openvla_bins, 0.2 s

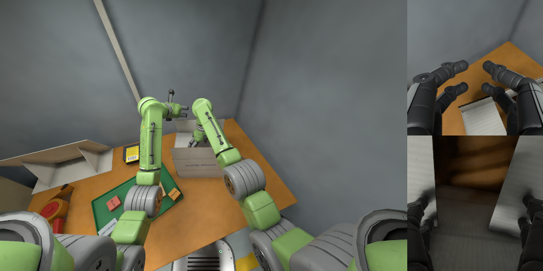R -3 76 722, 0 74 67, 98 -14 16, 126, tips 18 -74 147, 18 75 146, -18 75 147, -18 -74 147. L -120 -135 720, 25 -18 95, 95 23 -21, 19, tips 19 18 147, 18 -18 147, -18 -18 147, -18 18 147. Base. Head 0 48. Camera 809, 0 -67 -74

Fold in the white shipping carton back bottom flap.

128 128 128 128 128 128 255 128 128 128 128 128 129 128 128 128 128 128 128 128 128 128 128 128 128 40 128 128 128 128 128 128 128 128 128 128 128 128 128 128 128 128 128
